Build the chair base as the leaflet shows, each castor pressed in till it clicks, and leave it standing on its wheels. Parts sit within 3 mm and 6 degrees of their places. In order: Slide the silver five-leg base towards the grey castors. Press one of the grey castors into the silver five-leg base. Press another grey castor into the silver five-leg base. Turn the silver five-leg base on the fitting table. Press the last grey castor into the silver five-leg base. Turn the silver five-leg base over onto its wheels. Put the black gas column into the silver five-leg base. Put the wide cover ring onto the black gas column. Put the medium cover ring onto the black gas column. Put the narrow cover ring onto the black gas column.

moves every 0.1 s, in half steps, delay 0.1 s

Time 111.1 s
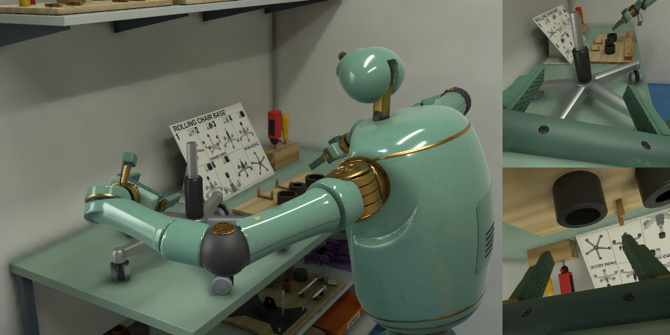C518 R555660753443563554431499428086e651598708 L443618584534517592586534462100e485615493

hold
R499510501
R493522505
R486536506501500499500
R483544507
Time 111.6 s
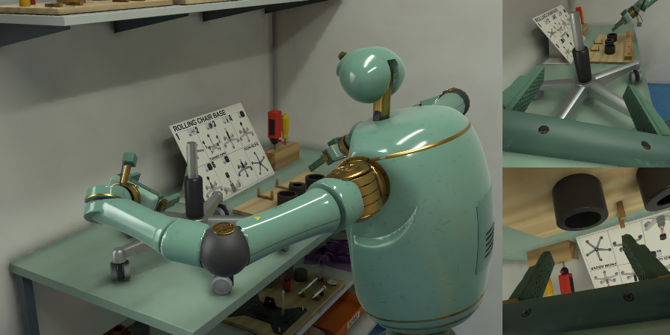C518 R554662754443563554431499428086e650599709 L443618584534517592586534462100e485615493

R485546508
R488542508
R491540508
R493534507
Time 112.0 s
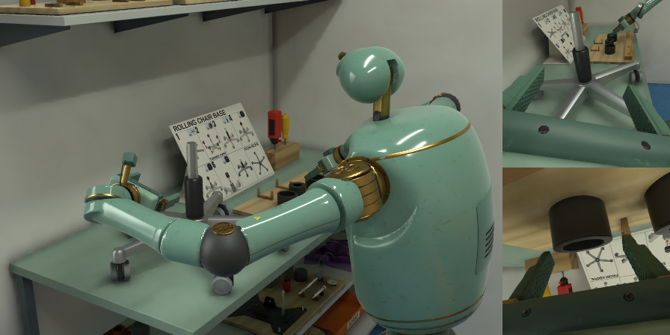C518 R551672756444563554431500428086e645604713 L443618584534517592586534462100e485615493

R496524504
R499514501
R500506500
hold
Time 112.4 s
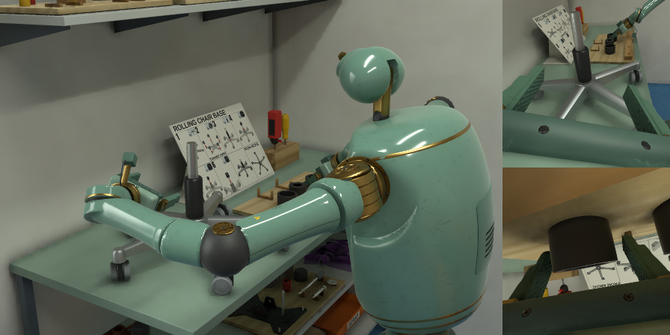C518 R549677757444562554431500428086e642606715 L443618584534517592586534462100e485615493

hold
R500498500500500500460
R500498500500500500460
R500500500500500500460
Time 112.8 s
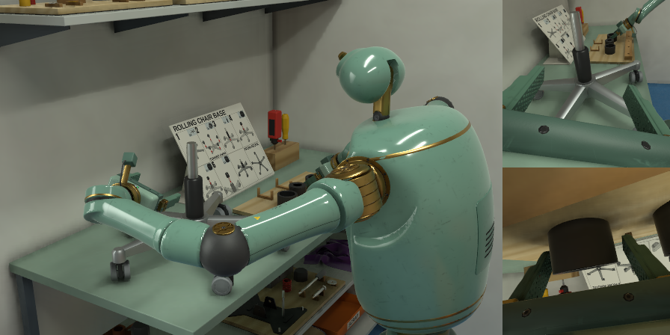C518 R549678757444563554431500428072e641607715 L443618584534517592586534462100e485615493

R501500499500500500490
R503500500500500500490
R503500500500500500490
hold
R500500500
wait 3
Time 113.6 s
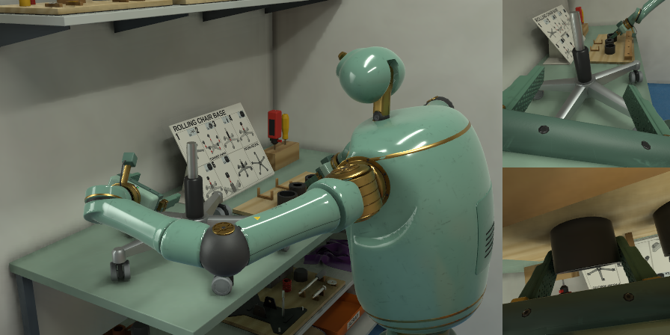C518 R549678757444563554431500428070e641606715 L443618584534517592586534462100e485615493

R500484500
R500464500
R497436497500498500500
R492416488500496500500
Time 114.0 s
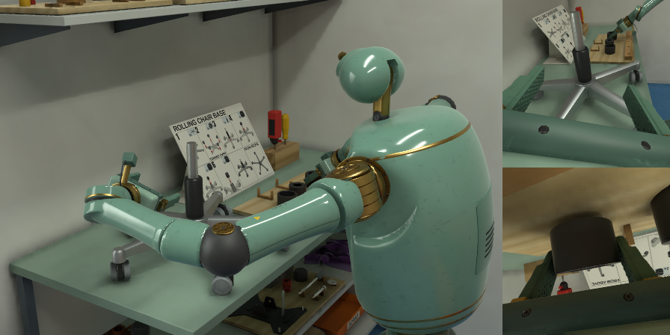C518 R549673757444563554431500428070e643605714 L443618584534517592586534462100e485615493

R476412470500490500500
R459420450500482500500
R442432433500476500500
R436442422499474501500e485514511
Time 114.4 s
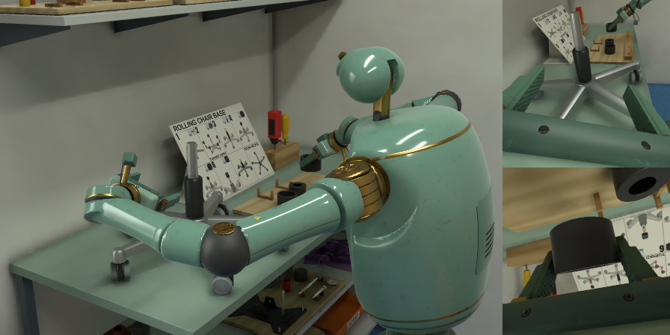C518 R543655749439563548438501421070e646601712 L443618584534517592586534462100e485615493

R431446418499472501500
R431446418501472501500
R434446417501472501500
R434446417499472501500
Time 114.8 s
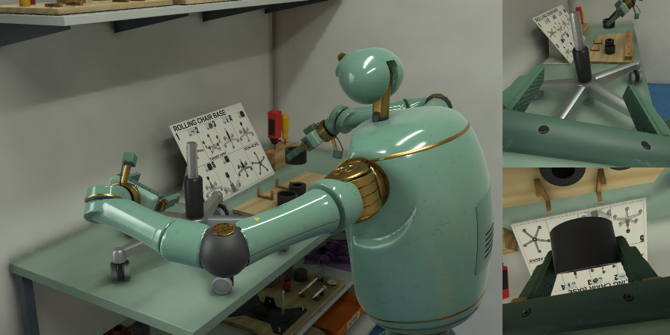C518 R529644732431563535455501411070e640605716 L443618584534517592586534462100e485615493

R433446416499472501500
R433446416500472500500
R434446415500470500500e418514523
R436446416500470500500
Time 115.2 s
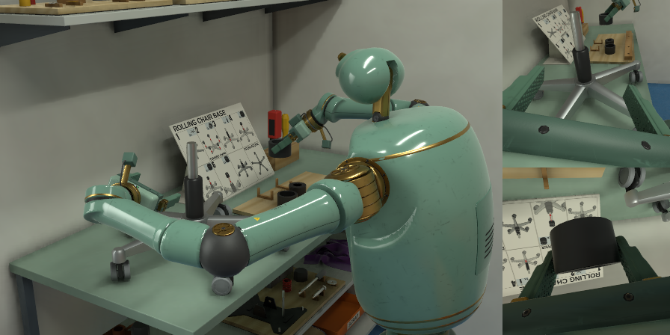C518 R514633714425563520474500403070e627610721 L443618584534517592586534462100e485615493

R436446416500472500500
R436448416499472501500
R436446416499472501500
R437444417500472500500
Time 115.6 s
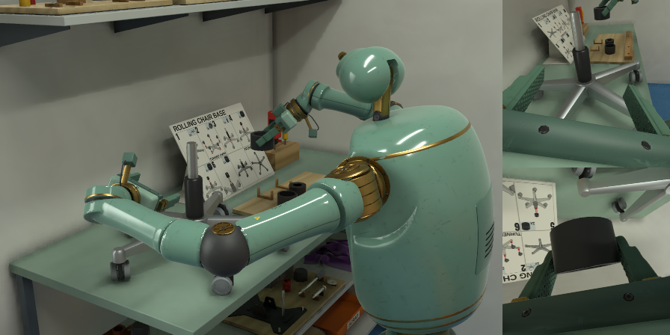C518 R502623698423563506493500400070e606611724 L443618584534517592586534462100e485615493

R437444417501472501500
R438446416500472503500
R438446416499474501500
R438446416499474501500e409468470
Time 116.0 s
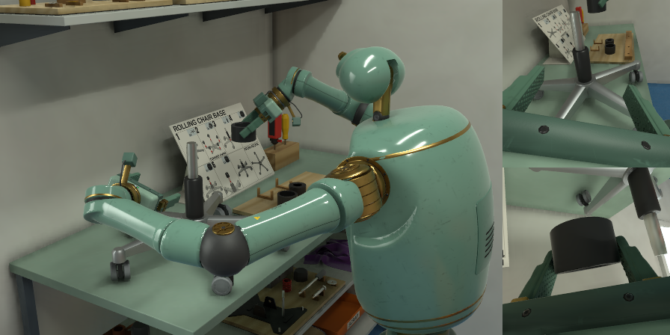C518 R487610678424563488516500401070e585609722 L443618584534517592586534462100e485615493

R438446416499472501500
R440446417500472503500
R438450416500474503500
R437460414499478501500
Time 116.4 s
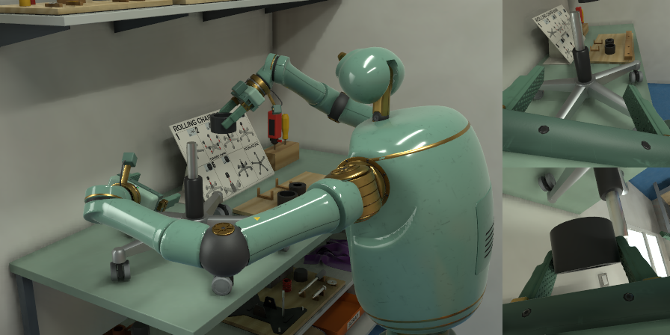C518 R473599660428563472536500407070e565602714 L443618584534517592586534462100e485615493

R433480413499486501500
R433500419500492503500
R447508437
R465508458
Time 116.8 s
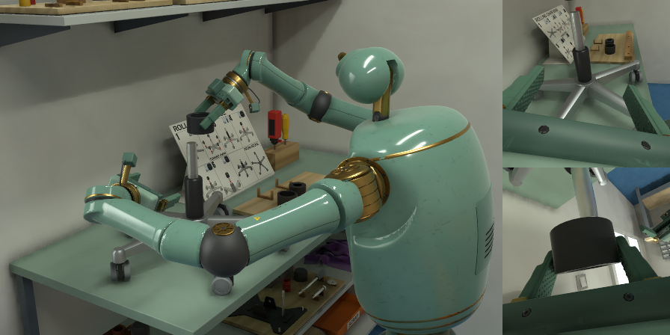C518 R459596642431563465545500411070e548598701 L443618584534517592586534462100e485615493

R485506481
R496502496
hold
hold
hold
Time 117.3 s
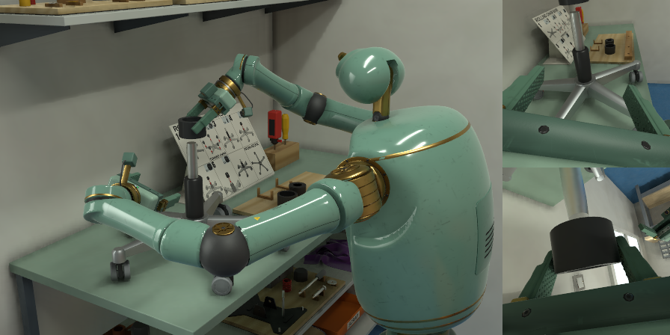C518 R456597638430563465545500411070e544598696 L443618584534517592586534462100e485615493

hold
hold
R504498501
hold
R501498501
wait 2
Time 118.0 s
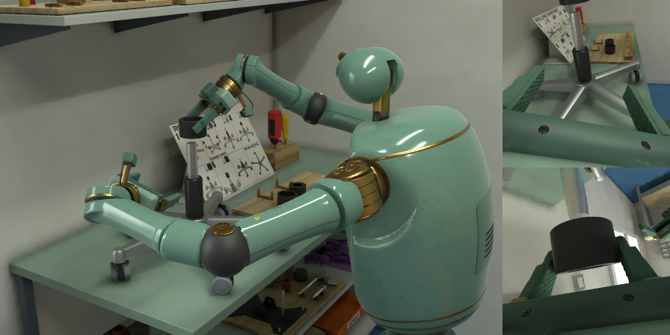C518 R456597639430563465545500411070e544598696 L443618584534517592586534462100e485615493

R500504497
R497514497
R494534498
R496554499
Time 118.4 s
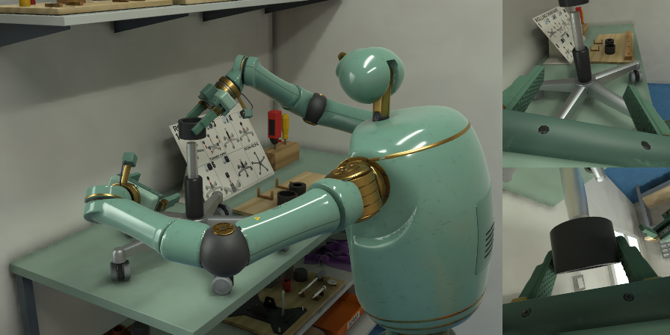C518 R456599638430563465545500411070e544599696 L443618584534517592586534462100e485615493

R499570499
R500580500
R501584499
R503580500
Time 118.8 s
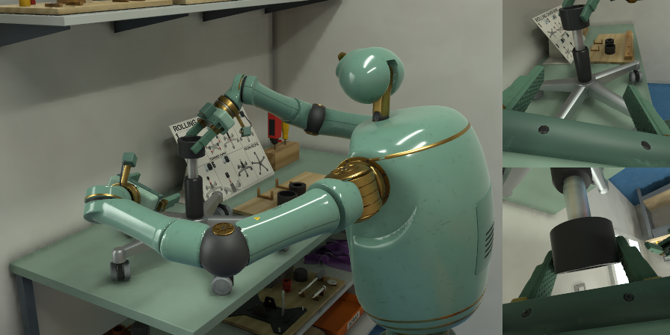C518 R455613638430563465545500411070e545609698 L443618584534517592586534462100e485615493

R503558500
R503540500
R501538499
R500548500
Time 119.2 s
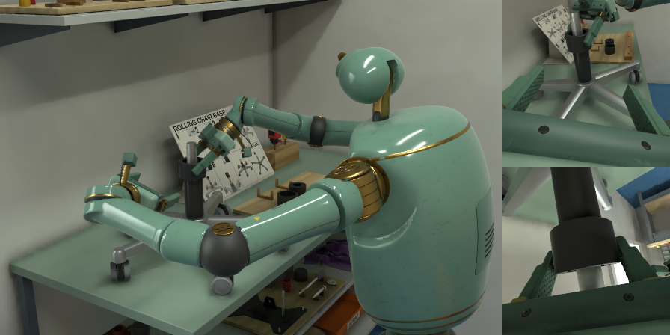C518 R455626638430563465545500411070e547617699 L443618584534517592586534462100e485615493

R500558500
R503564500
R503566500
R500564500
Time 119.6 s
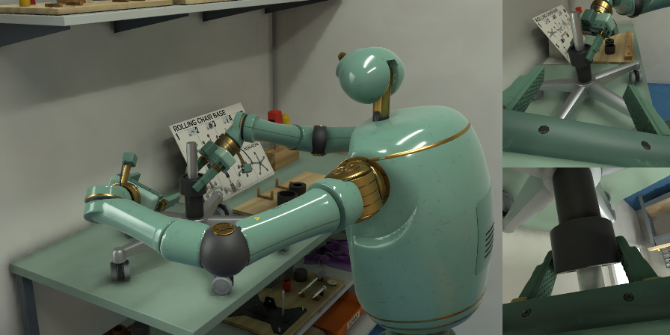C518 R455638638430563465545500411070e548625699 L443618584534517592586534462100e485615493

R500558500
R503548500
R501532501
R501516501
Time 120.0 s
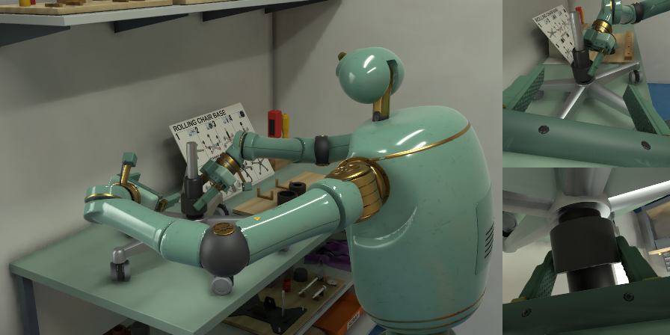C518 R455651638430563465545500411070e551632698 L443618584534517592586534462100e485615493

R501506499
hold
hold
hold
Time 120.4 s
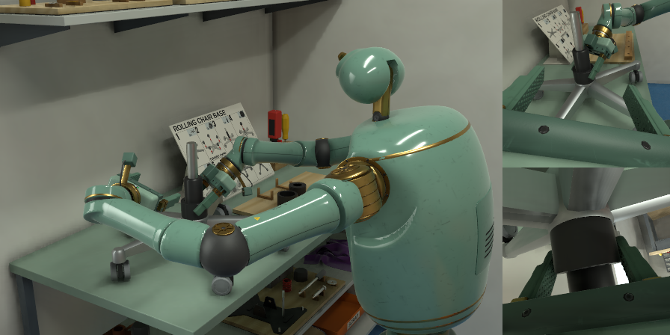C518 R455653638430563465545500411070e551634698 L443618584534517592586534462100e485615493

R501498501500500500524
hold
hold
R501500499
R509496502
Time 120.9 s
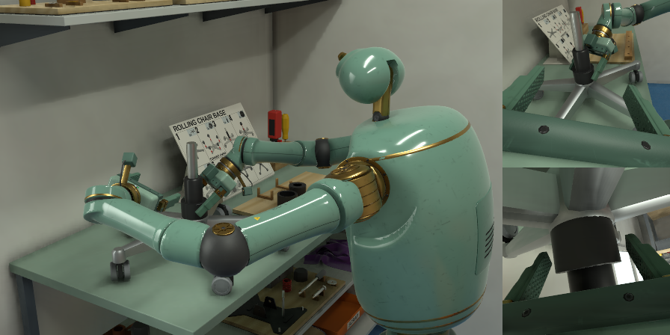C518 R455653638430563465545500411094e551633698 L443618584534517592586534462100e485615493

R520488507
R539476519
R558468528
R569462540500504500500
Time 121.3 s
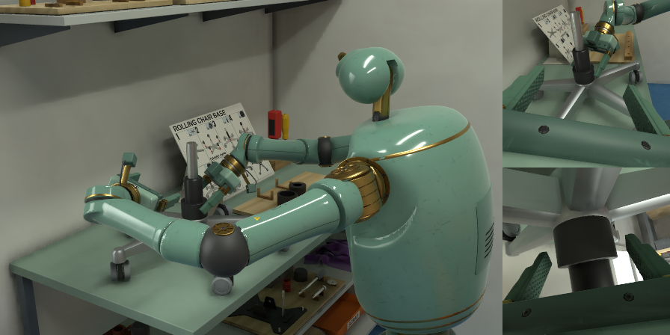C518 R459651640430563465545500411094e554633701 L443618584534517592586534462100e485615493

R570462551499510499500
R556468560499520499500
R538482569501530499500
R526492574501536499500
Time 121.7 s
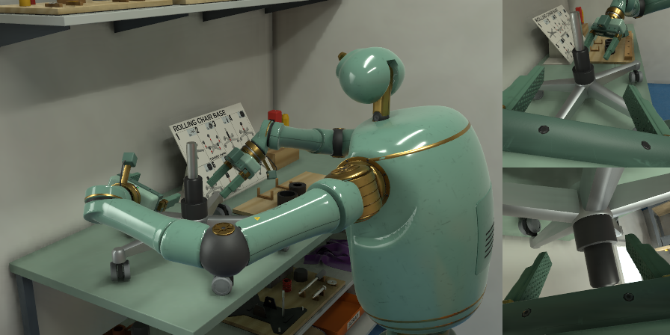C518 R471644649428562469540500408094e566629711 L443618584534517592586534462100e485615493

R521496575500538500500
R523498571500540500497
R528502568501540499500
R535506563501540499500
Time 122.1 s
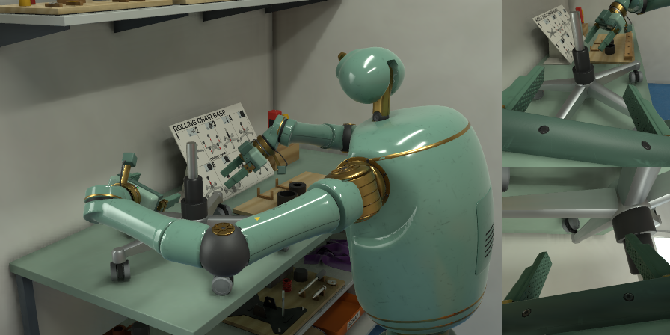C518 R477643666422562491511500401091e574627716 L443618584534517592586534462100e485615493

R540510560500540500500
R545512558500540500497
R547516555501540499500
R551518554501540499500
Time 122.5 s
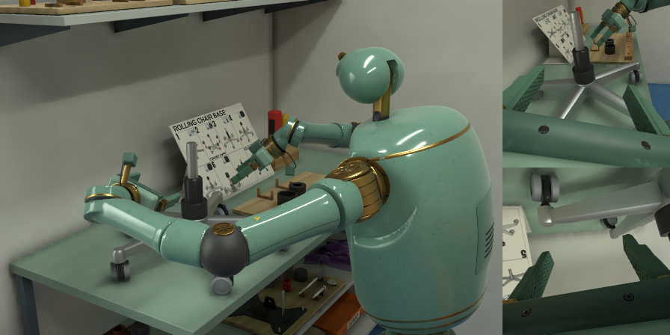C518 R486644679423562514482500402088e580626719 L443618584534517592586534462100e485615493

R555520552499540499500
R558522549499540499500
R559522548501540499500
R562524547501540499496
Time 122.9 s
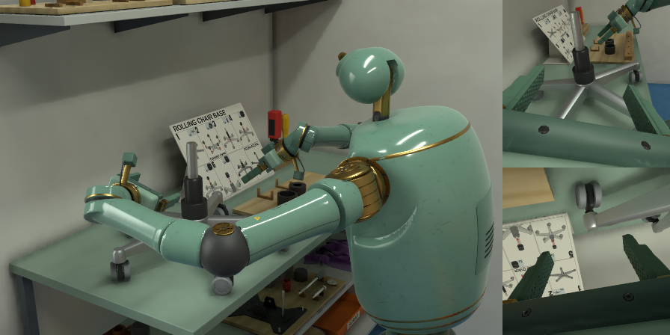C518 R497649690430563535454499411088e587627720 L443618584534517592586534462100e485615493

R564524546501540499500
R565526544501540499495
R566526546500540497500
R566526546500540497500
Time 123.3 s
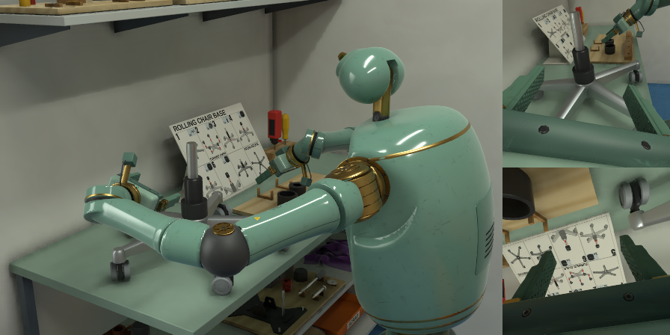C518 R510653700443562554431500428081e592628721 L443618584534517592586534462100e485615493

R565524544501540499500
R557520538501536499497
R543516527499526499500
R525510517499516499500
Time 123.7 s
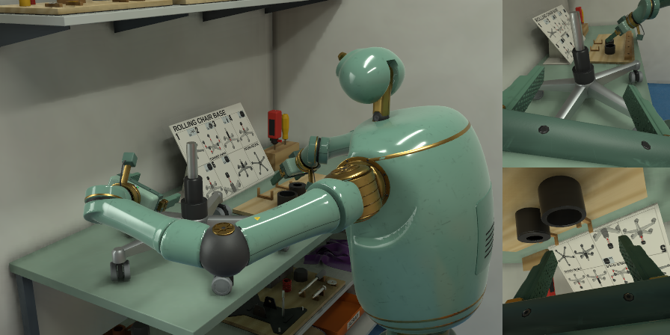C518 R523658709460563567414500449078e598628721 L443618584534517592586534462100e485615493

R512506508
R504502501501502499500
hold
hold
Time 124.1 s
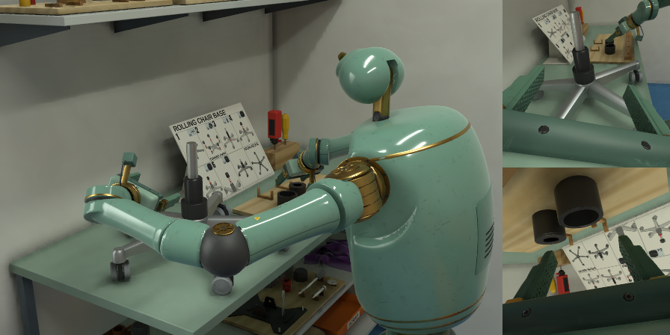C518 R526660711465563569411500455078e599628722 L443618584534517592586534462100e485615493

R499510504
R495522509
R492534515
R491542516
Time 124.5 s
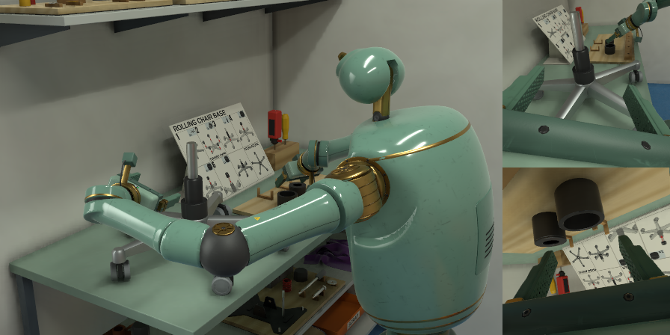C518 R526661712465563570410500455078e599629721 L443618584534517592586534462100e485615493

R492546515
R492544512
R494538510
R496532510
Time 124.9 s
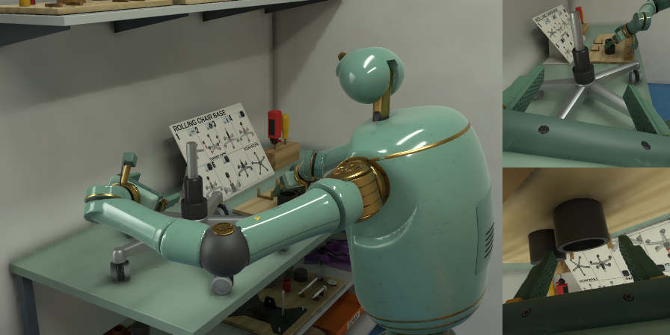C518 R524672716466563570410500456078e601632720 L443618584534517592586534462100e485615493

R499524507
R500514503
R500506500
R500502500
